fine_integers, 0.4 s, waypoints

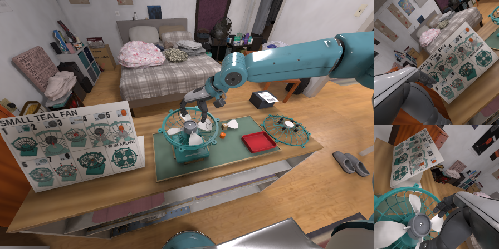R 511 -137 214, -1 -1 -100, 70 71 -1, 65, tips 15 7 124, 24 87 126, 6 87 125. L 300 427 317, 0 0 -100, -100 0 0, 96, tips 15 12 123, 21 -106 124, 4 -106 125. Base. Head -14 46. Camera 161 -20 547, 68 -17 -72, -25 -97 0
51147,-13652,21443,-11910,-29019,136,6520,1491,678,12438,2438,8674,12563,625,8723,12535,30002,42671,31726,-22214,22214,4,9600,1514,1196,12310,2121,-10564,12425,411,-10618,12530,0,0,0,-2501,7993

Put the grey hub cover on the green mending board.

50982,-12255,18538,-11904,-29018,61,6544,1501,611,12432,2436,8692,12563,621,8727,12531,29998,42670,31695,-22214,22220,-3,9600,1514,1196,12310,2121,-10564,12425,411,-10618,12530,1,3,1,-2496,7993
